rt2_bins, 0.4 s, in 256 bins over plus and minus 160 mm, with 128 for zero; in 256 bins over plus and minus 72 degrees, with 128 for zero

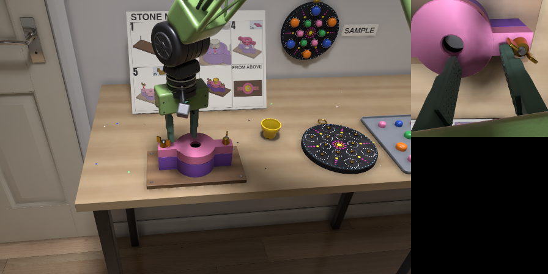R 783 102 92, 0 0 -100, 27 96 0, 46. Base. Camera 216 464 605, 63 -48 -60, -59 -81 3

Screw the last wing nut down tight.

0 118 145 128 128 128 128 143 128 128 128
